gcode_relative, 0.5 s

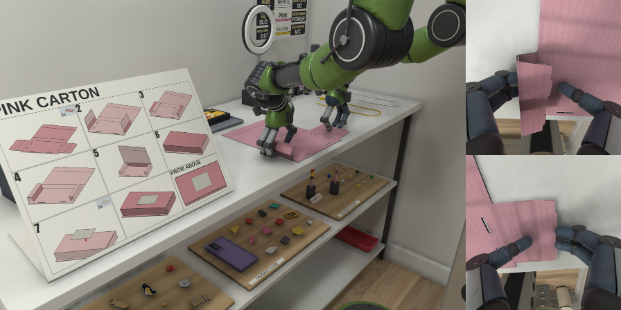R 396 -269 4, 0 -1 -100, -6 -100 1, 31, tips 0 -24 130, 12 25 132, -12 24 132. L 424 10 1, 1 -4 -100, -6 -100 4, 42, tips 0 29 129, 12 -30 130, -12 -30 130. Base. Camera -123 840 429, 60 -69 -40, -76 -65 0

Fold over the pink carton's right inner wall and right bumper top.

T1 G91 G1 X-0.5 Y2.7 Z5.4 A-15.6 B1.0 C-0.3 S15.8
T1 M100 (thumb) 0.0 0.9 -0.3
T1 M100 (index) 0.0 -3.3 -1.5
T1 M100 (middle) 0.0 -1.7 -1.4
T2 G91 G1 X0.0 Y0.0 Z0.0 A0.0 B0.0 C0.0 S59.7
T2 M100 (thumb) 0.0 0.9 -0.3
